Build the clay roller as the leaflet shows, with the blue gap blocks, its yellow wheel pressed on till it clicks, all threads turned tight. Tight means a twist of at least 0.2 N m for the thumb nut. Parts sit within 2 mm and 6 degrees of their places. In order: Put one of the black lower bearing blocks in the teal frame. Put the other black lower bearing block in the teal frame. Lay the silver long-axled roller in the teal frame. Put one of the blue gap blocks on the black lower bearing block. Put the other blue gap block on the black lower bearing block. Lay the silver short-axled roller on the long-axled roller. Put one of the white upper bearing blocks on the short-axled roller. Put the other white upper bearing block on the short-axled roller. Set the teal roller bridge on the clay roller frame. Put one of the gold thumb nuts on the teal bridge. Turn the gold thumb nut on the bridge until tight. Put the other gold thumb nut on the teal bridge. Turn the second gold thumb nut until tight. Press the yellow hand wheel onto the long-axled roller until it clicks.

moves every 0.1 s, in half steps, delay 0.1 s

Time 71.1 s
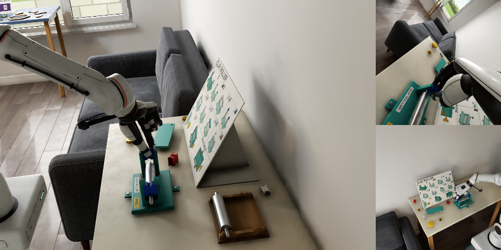C528 R458661519529595507491496600014t522548676i534583678m509584677r486561579l469560572e354554488

R498516498
R498510498
hold
hold
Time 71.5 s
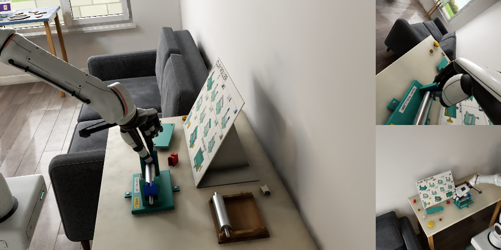C528 R458665519530595507491495599014t521549676i534583678m509584677r486561579l469560572e356555487

R500498500
hold
hold
R498500498
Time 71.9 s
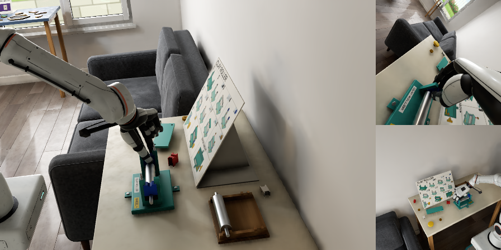C528 R458665519530595507491495599014t522548676i534583678m509584677r486561579l469560572e356555488

Rt501511497i498494498m500496499r500501500
Rt501505499i499497499m500498499
Rt500499500i501500500m500500499r500500499
Ri501501500m500501500r500499500
Rt500498500i500502500m500502500
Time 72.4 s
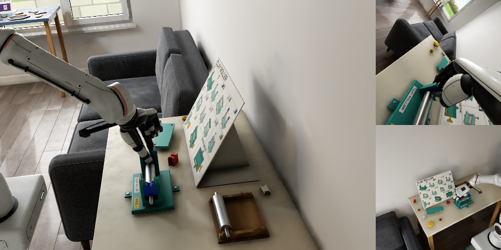C528 R458665519530595507491495599016t521547676i534584678m509586677r486561579l469560572e356555487

Rt501497500i500502500m500502500
Rt501495500i500505500m500504500l500500501
Rt501488500i500510500m500510500r500499502l500500504
Rt500485500i499510500r500498509l501497507
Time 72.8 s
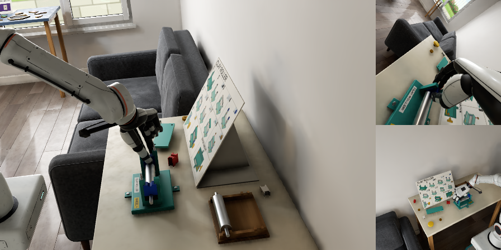C528 R458665519530595507491495599023t521544676i534589678m509590677r486560580l468559573e356555487

Rt500486500i499507500r500498507l502495506
Rt500490501m500502501l501498506
Rt501495501r500500503l501499504
Rr500500503
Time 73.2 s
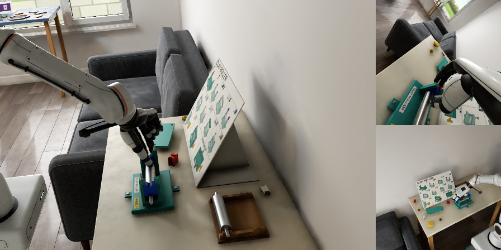C528 R458665519530595507491495599046t520530676i533598678m509598678r486558588l469556581e356555487

Rt501499501r500500503l500500502
R500498500t502501501r500500503l500500502
R500480500r500500503
R500456498t501502500
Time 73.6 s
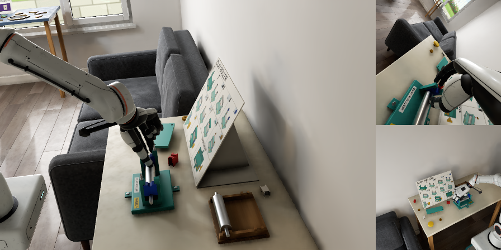C528 R458664519530595507491495599046t522530677i533598678m509598678r486558592l469555584e356555488

R501432496500504500500t500504500
R505422493500508502500t499504499
R513440483499518504500
R525466471499528506500
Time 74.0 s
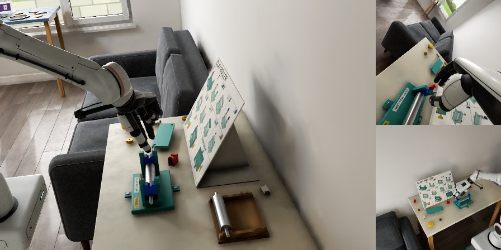C528 R459650517530595506496495600042t522534677i533598678m509598678r486558593l470555585e350554488

R530488464501534508500
R534500461501534506500
R535508459501536506500
R537512457503536506500
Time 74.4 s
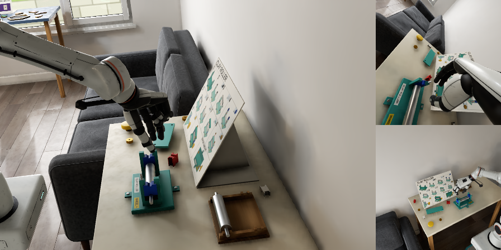C528 R466648509524597500521495598042t521535676i533598678m509598678r486558593l470555585e350554487

R537514455503536504500
R537514455501534504500
R537516455501534504500
R538516454501536504500
